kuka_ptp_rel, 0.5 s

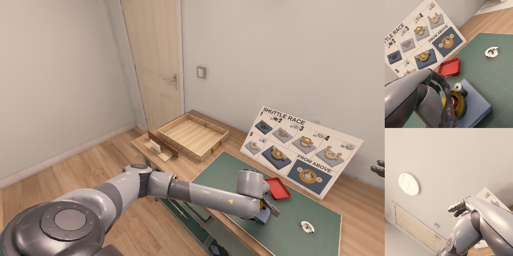R joints -2 18 25 129 94 -57 47, 517 -242 1163, 16 97 16, 98 -17 8, 96, tips 17 -13 122, 29 106 124, 6 107 125, -18 107 121. L joints 42 34 -66 109 20 -71 62, 533 -22 860, -1 1 -100, -95 33 1, 8, tips 17 -28 108, 25 -60 109, 6 -44 69, -13 -40 62. Torso joints 668. Camera 126 44 1440, 71 41 -57, 50 -87 0

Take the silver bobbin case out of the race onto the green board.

R: PTP_REL {A1 0.05, A2 0.06, A3 0.01, A4 0.06, A5 -0.06, A6 0.02, A7 0.16}
L: PTP_REL {A1 1.86, A2 1.05, A3 0.70, A4 2.26, A5 2.28, A6 -2.06, A7 0.26}
L: GRIP(4.6)
SET_torso({t1 -0.8})
